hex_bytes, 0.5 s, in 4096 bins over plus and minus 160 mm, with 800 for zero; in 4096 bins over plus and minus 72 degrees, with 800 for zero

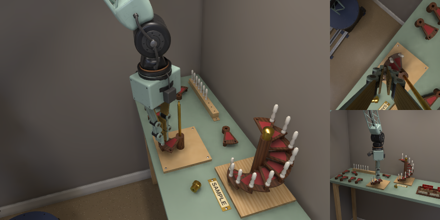R -46 536 528, 0 100 0, 70 0 71, 8. Base. Camera 652, -4 63 78, 100 7 0

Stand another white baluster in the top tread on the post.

800800800800800800DA1800800800
